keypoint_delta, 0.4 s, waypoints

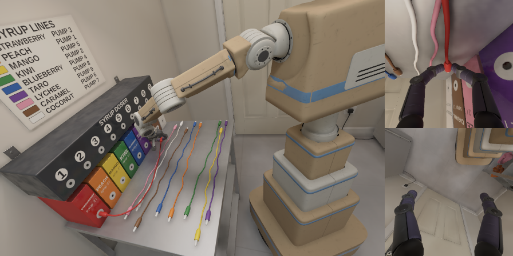R 696 324 954, 0 100 0, -97 0 -25, 126, tips 0 -74 146, 0 74 147. L -316 582 774, -4 80 60, -100 0 -7, 10, tips 0 11 146, 0 -15 146. Base. Camera 609, -13 57 81, 98 22 0

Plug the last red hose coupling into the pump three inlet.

R500500500500500499500500499 L509474480497498501476498503t500484493i500522490
